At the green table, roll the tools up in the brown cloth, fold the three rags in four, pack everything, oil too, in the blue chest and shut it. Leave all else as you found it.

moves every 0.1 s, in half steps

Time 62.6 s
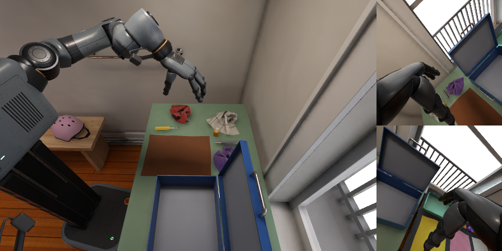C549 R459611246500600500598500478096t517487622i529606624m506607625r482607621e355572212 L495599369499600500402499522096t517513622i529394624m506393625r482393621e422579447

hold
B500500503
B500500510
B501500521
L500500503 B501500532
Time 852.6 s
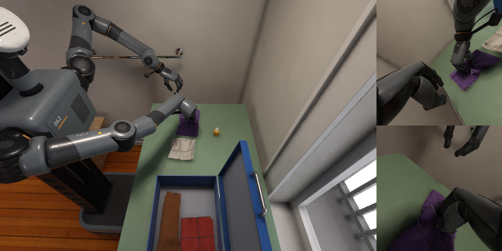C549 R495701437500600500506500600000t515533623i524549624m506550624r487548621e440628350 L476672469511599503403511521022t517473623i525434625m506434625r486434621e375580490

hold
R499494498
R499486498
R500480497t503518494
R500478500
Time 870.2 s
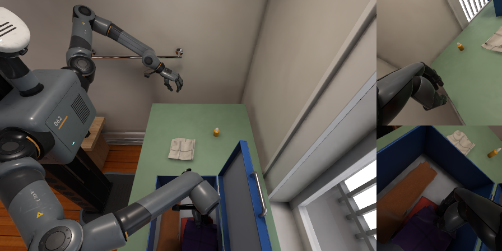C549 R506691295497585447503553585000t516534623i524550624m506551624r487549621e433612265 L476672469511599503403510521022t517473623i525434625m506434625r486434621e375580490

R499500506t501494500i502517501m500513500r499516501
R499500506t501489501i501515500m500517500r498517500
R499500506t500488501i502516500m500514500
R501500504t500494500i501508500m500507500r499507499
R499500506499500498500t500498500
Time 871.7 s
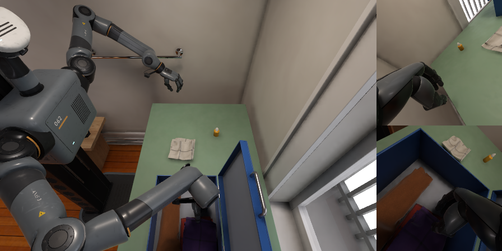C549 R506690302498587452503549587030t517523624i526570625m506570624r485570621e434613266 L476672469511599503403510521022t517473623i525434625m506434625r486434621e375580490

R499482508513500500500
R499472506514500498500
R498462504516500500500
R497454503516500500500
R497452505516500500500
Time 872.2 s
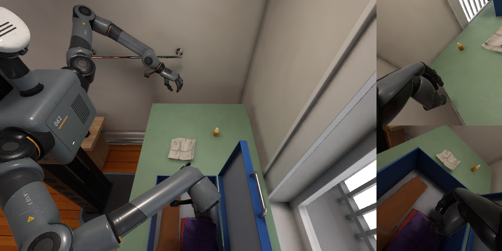C549 R505681304499593464503536593030t517523624i526570625m506570624r485570621e431610262 L476672469511599503403510521022t517473623i525434625m506434625r486434621e375580490

R496452508516500500500e488478486
R496456511513500500500
R494454515513500500500
R493454519513502500500
R491456520511502501500
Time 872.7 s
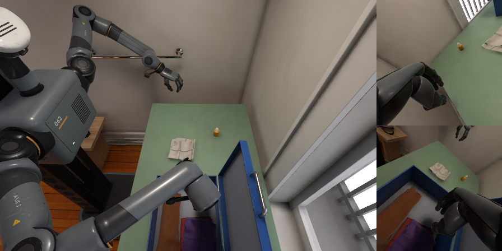C549 R504669308499597476504525597030t517523624i526570625m506570624r485570621e428606260 L476672469511599503403510521022t517473623i525434625m506434625r486434621e374580490

R492458522510502500500
R492464525510502500500
R490470526508502501500
R489482527508500501500
R490488529507500499500
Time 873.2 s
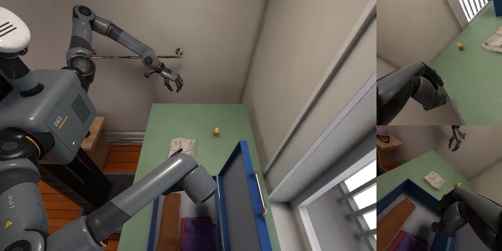C549 R501661315499599484505516599030t517523624i526570625m506570624r485570621e426604258 L476672469511599503403510521022t517473623i525434625m506434625r486434621e374580490

R490494532506502501500
R490496535506502501500
R489498537506502501500
R489498540506502501500e503496503
R489498543506500501500
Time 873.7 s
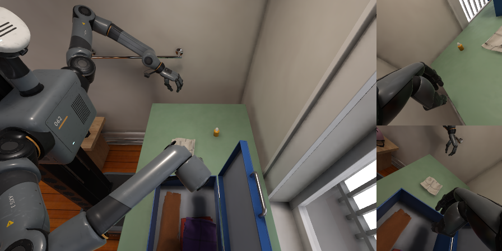C549 R499660325499599488507512599030t517523624i526570625m506570624r485570621e427604259 L476672469511599503403510521022t517473623i525434625m506434625r486434621e374580490

R487498544504500499500
R487498547504502499500
R489498546504502499500
R489498546504502499500
R489498543504502499500
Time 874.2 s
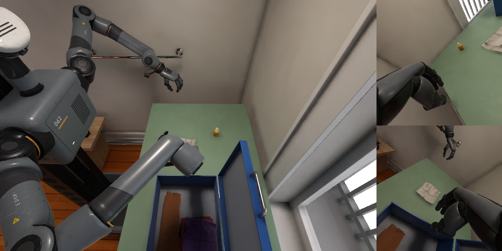C549 R495660338499600492508508599030t517523624i526570625m506570624r485570621e429605261 L476672469511599503403510521022t517473623i525434625m506434625r486434621e375580490

R488500541
R488500539503500500500
R489502540504502499500e510500509
R491506536504502499500e510500509
R490510535504502499500e510502509
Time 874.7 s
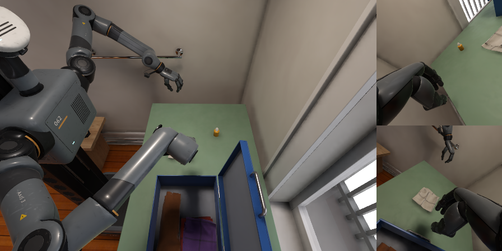C549 R493661348500600495509505599030t517523624i526570625m506570624r485570621e432605263 L476672469511599503403510521022t517473623i525434625m506434625r486434621e375580490

R490514532
R494510521
hold
hold
hold
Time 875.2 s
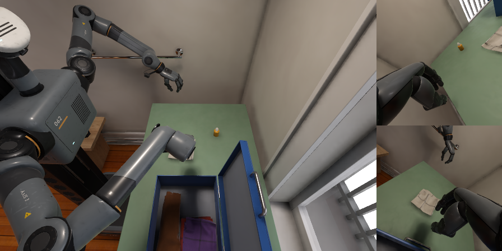C549 R492662352500600496510504599030t517523624i526570625m506570624r485570621e433606264 L476672469511599503403510521022t517473623i525434625m506434625r486434621e375580490

R495510512503500500500
R490520526506502501500
R490526532
R492526530503502500500
R493526526
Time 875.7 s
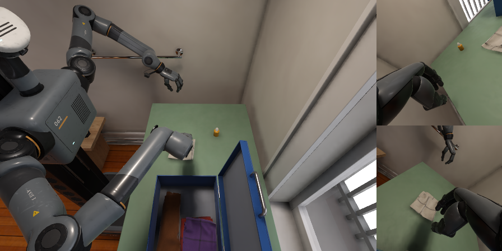C549 R489668359499600499511501599030t517523624i526570625m506570624r485570621e434609266 L476672469511599503403510521022t517473623i525434625m506434625r486434621e375580490

R494524524502502499500
R494522518
R493520516503500500500
R496516514
R498512510
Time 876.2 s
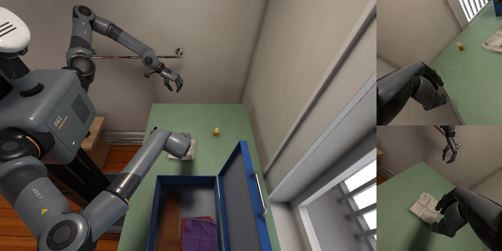C549 R488673364499600500511500599030t517523624i526570625m506570624r485570621e436612268 L476672469511599503403510521022t517473623i525434625m506434625r486434621e375580490

R498508507
R498506504
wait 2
R500500500
hold
Rt500497500i500503500m500503500r500503500
R500502503500502500500t500493500i501507500m500508500r499508500
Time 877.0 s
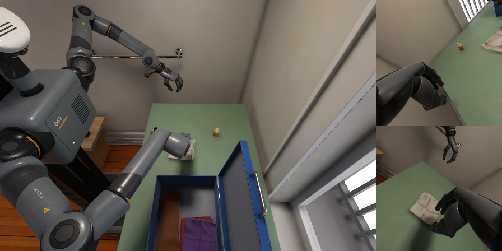C549 R488674364499600500512500599031t517523624i526571625m506571624r485571621e437613269 L476672469511599503403510521022t517473623i525434625m506434625r486434621e375580490

R499506506t500493500
R498512510
R499516511r500501500
R499520514500502497500
R498524517
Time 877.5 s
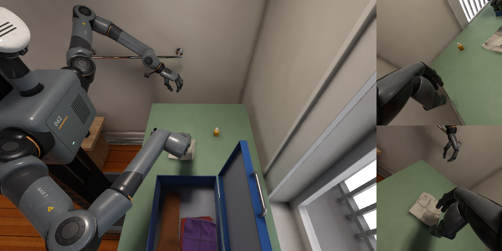C549 R488678367500600500513500599045t517516624i526577625m506578624r485578621e438615271 L476672469511599503403510521022t517473623i525434625m506434625r486434621e375580490

R496526517e509508514
R499526514500502500500e507506512
R499526514
R498526510
R498526507
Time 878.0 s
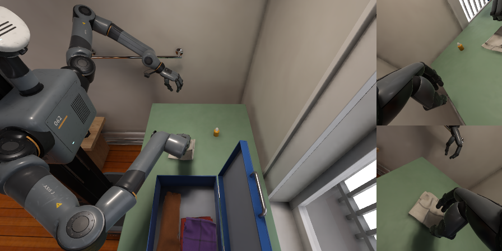C549 R487685371500600500514500599045t517516624i526577625m506578624r485578621e439618274 L476672469511599503403510521022t517473623i525434625m506434625r486434621e375580490

R499526506
R499528506
R501528504
R500528503
R500528503
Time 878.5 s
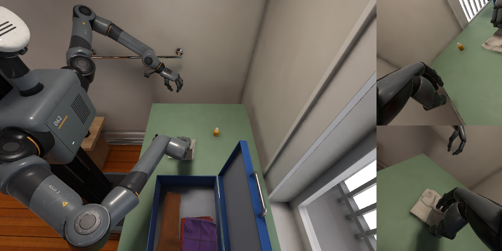C549 R487692372500600500514499599045t517516624i526577625m506578624r485578621e440622276 L476672469511599503403510521022t517473623i525434625m506434625r486434621e375580490

R498528501
R500524500
R500516500
R500508500
R500504500
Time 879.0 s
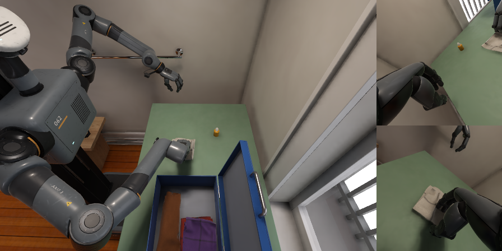C549 R487698373500600501514499599045t517516624i526577625m506578624r485578621e440625277 L476672469511599503403510521022t517473623i525434625m506434625r486434621e375580490

hold
hold
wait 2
R500504500
R500510500
R500516500
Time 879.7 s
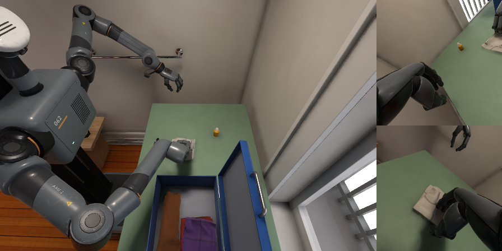C549 R487699373500600501514499599045t517516624i526577625m506578624r485578621e440625277 L476672469511599503403510521022t517473623i525434625m506434625r486434621e375580490

R500518500
R499520498
R499518498
R499520498i500501500
R499516498
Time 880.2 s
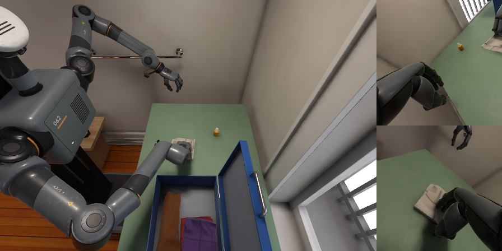C549 R487702373501600502514498599044t517516624i526576624m506577624r485578621e439627278 L476671469512599503403511521022t517473623i525434625m506434625r486434621e375580490

R499514496496500501500i500502501m500501501
R500512497
R499510496i500503501
Rm500502501
hold
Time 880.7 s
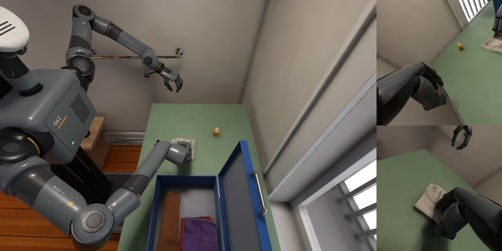C549 R487701373501600501514498599045t517516624i526577625m506577624r485578621e439627277 L476672469511599503403511521022t517473623i525434625m506434625r486434621e375580490

R499510498i500503500
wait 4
R500510500t500505500i500496500m500495500r500495500
R500510503
R500508503t500505500i500496500m500495500r500495500
R501508502t500504500i500496500m500495500r500495500
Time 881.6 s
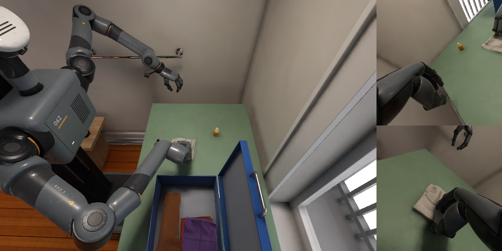C549 R487701374501600501514499599035t517521624i526573624m506573624r485572621e440627278 L476672469511599503403511521022t517473623i525434625m506434625r486434621e375580490

R501508502t500504500i500496500m500496500r500495500
R500510503t500504500i500496500m500496500r500495500
R500510503t500504500i500496500m500496500r500495500
R501510502t500504500m500496501r500495500
R501510502t500505500i500497501m500496501r500495500
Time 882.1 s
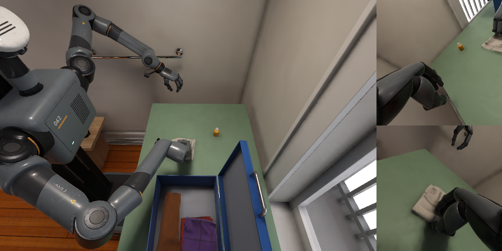C549 R488701375501600501514499599024t517526624i525567624m506567624r486564621e440627279 L476672469511599503403511521022t517473623i525434625m506434625r486434621e375580490

R501510502i500497501m500496501r500495500
R501510502t500505500i500497500m500495500r500495500
R501512502t500505500i500495500m500495500r500495500
R501510502t500505500m500495500r500495500
R501510502t500506499i500497500m500495500r500495500
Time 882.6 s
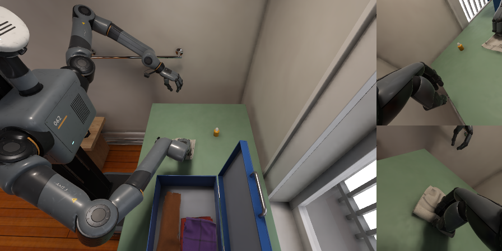C549 R488701377501600501514499599013t516531624i525560624m506560625r487557621e441628280 L476672469511599503403511521022t517473623i525434625m506434625r486434621e375580490

R501512502t500507499i500496500m500495500r500495500
R501510502t500507499i500496500m500495500r500495500
R501510502t501502499i500496500m500495500r500494500
Ri500495500m500495500r500495500
Ri500495500m500494500
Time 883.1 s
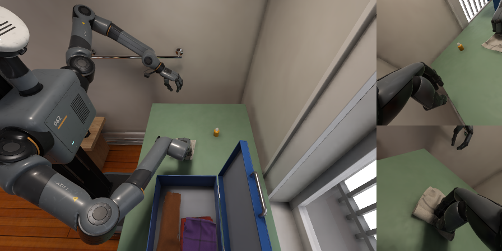C549 R488701378501600501514499599007t516531624i524555625m506554625r487549621e441628281 L476672469511599503403511521022t517473623i525434625m506434625r486434621e375580490

Ri499495500m500494500
Rt500502500i499494500m500499500
Ri499494499m500500499
Rt501510498i500495498m500496498
Rt502517495i499491496m500493497
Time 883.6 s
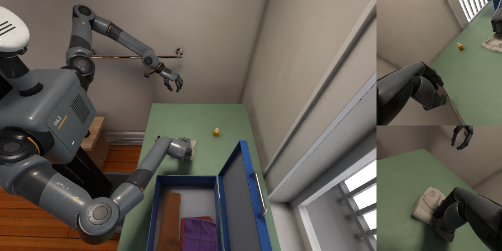C549 R488701378501600501514499599004t517531624i524552625m506550624r487548621e442628282 L476672469511599503403511521022t517473623i525434625m506434625r486434621e375580490

Rt502522493i499488495m500492497
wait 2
Rt502520493
hold
R500502500
R499504498
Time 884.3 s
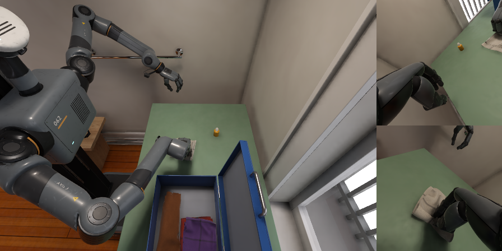C549 R488701378501600500514500599000t516535623i524548624m506548624r487548621e442628282 L476672469511599503403511521022t517473623i525434625m506434625r486434621e375580490

R499504498
R497496500i499491496m500495498
R498490501
R500486503
R501482504501500502500t503518494
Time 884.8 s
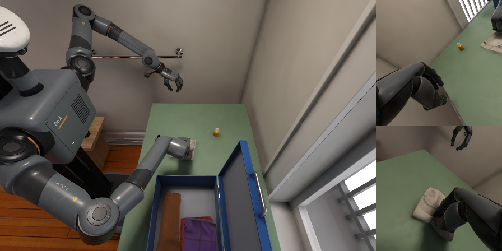C549 R488699378500600500514500599000t516536623i524549624m506547624r487548621e442627281 L476672469511599503403510521022t517473623i525434625m506434625r486434621e375580490

R501480502
R501480502t503518494i499490496
R501482502
R501484502m500495498
R501484502
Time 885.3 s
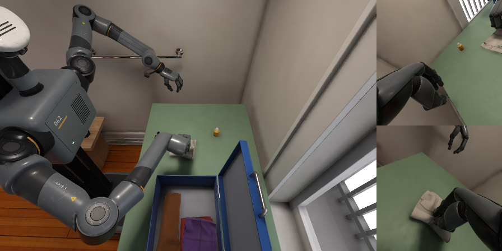C549 R488694379500600500514500599000t516536623i524549624m506547624r487548621e442625281 L476672469511599503403510521022t517473623i525434625m506434625r486434621e375580490

R498486501498500501500t503518493
R498488501m500495497
hold
hold
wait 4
Lt507497501i501493501m500498500
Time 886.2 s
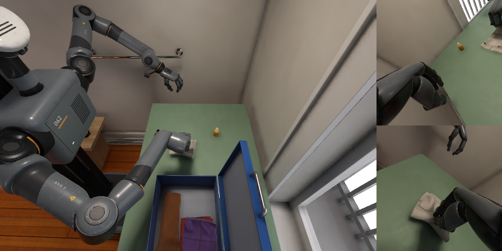C549 R488692379499600500514501599000t516537623i524549625m506547624r487548621e442624281 L476672469511599503403510521022t517473623i525434625m506434625r486434621e375580490

Lt532482495i503471500m500488503r499492502
Lt548464482i505445489m500455502r498473502
Lt542448466i506439476m500428486r495446493
Lt513444458i505458476m500436477r494437478
Lt493459468
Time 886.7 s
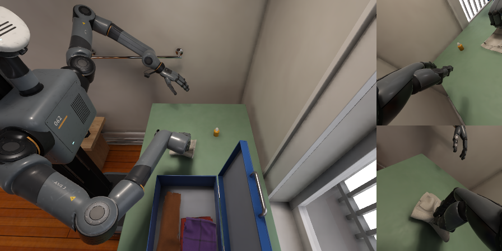C549 R488692379499600500514500599000t516537623i524549625m506547624r487548621e442624281 L476672469511599503403510521038t574420591i532366606m506364616r481379616e375580490

Lt491481485i501494494m500488491
Lt493495497i499504504m500500501
Lt496508507i497529521m500527516r501513509
Lt490522512i493562527m500578510r505553518
Lt480535510i492579516m500592477r508589493
